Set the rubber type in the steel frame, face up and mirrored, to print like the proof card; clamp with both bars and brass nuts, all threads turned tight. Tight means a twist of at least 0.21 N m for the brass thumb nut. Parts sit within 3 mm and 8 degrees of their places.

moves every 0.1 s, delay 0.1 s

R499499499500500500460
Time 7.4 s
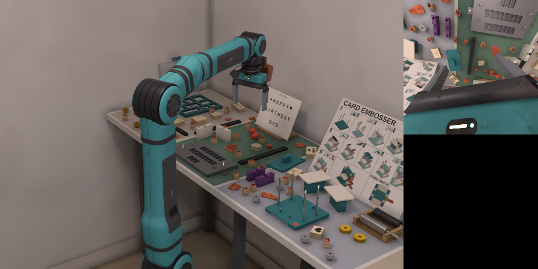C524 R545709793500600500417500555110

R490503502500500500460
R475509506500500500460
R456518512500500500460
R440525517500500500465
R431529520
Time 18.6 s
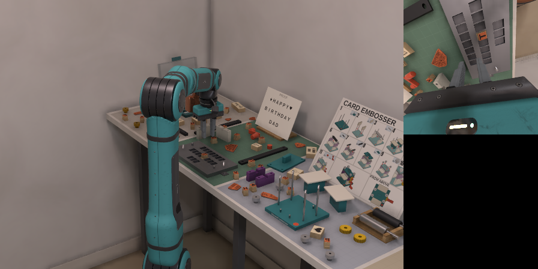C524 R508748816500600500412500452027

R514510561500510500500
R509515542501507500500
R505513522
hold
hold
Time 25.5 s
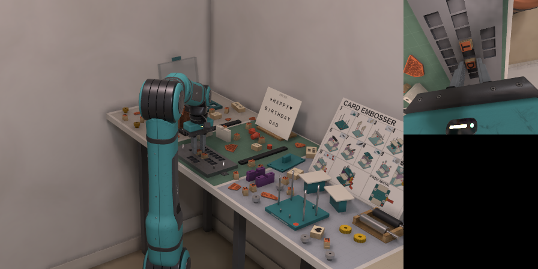C524 R498761807500600500418500442027

R531456532500495500497
R545469547500492500500
R554484556500490499500
R558493560500488499500
R560498561500487499500
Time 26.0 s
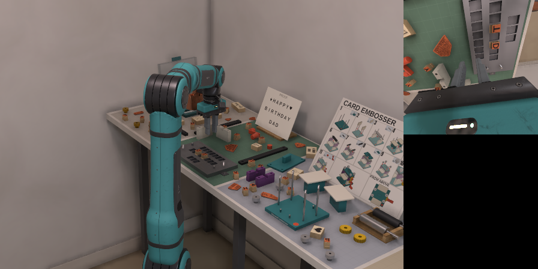C524 R513748823500600500424500435024

R559501561500488499500
R556504557500489500500
R544510545500492500500
R531515531501494500500
R517512516501497499500
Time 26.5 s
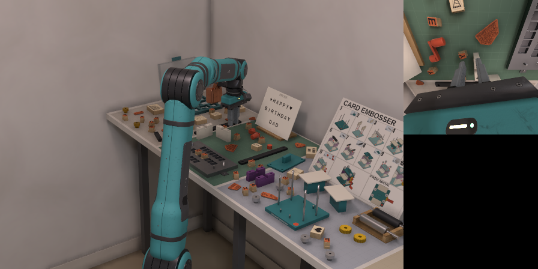C524 R534750846499600499435499424024

hold
hold
hold
hold
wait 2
R500511499500499500500
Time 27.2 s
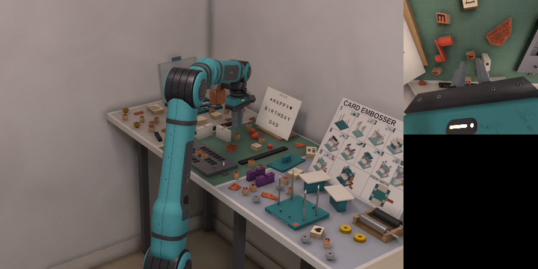C524 R537752849500600500436500423024

R500521499
R501528499
R501527499500499500500
R500522499
R500517499
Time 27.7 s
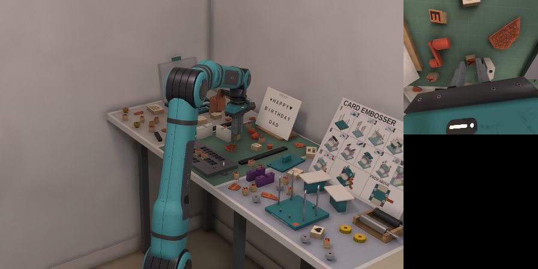C524 R538761849500600500437500422024

R500510499
R500504499
hold
hold
hold
R500499499500500500476
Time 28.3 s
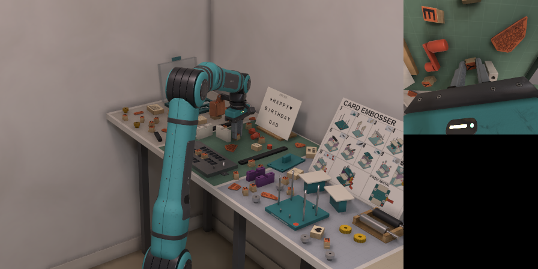C524 R537765849500600500437500422024

hold
hold
hold
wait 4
R500481499
R499462497500501500500
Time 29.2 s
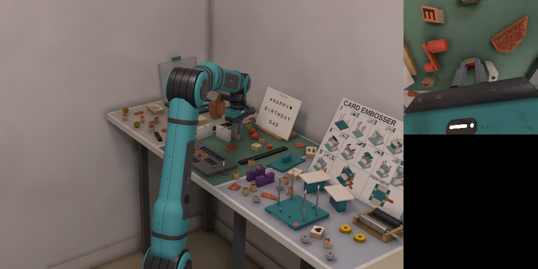C524 R537765849500600500437500422019

R493444490501505500500
R484439480501511500500
R469453465500518500500
R455472451500523500500
R445489442500519500500
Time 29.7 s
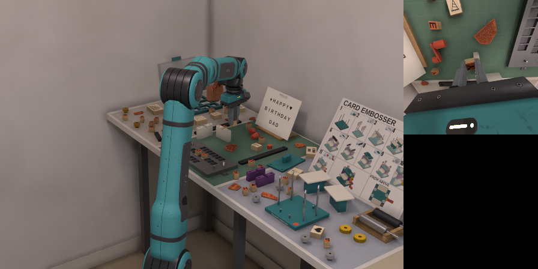C524 R531746842500600500428501431019

R441499439500512501500
R444511442500506501500
R450522448
R464530462
R478531477
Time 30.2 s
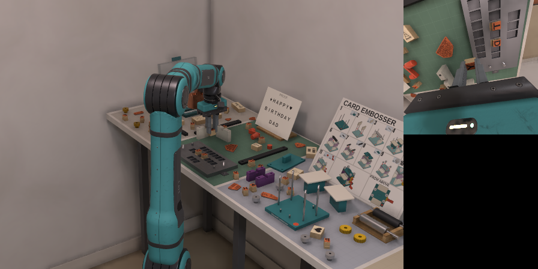C524 R510749819500600500418501442019

R490523489499500500500
hold
hold
hold
R500499499
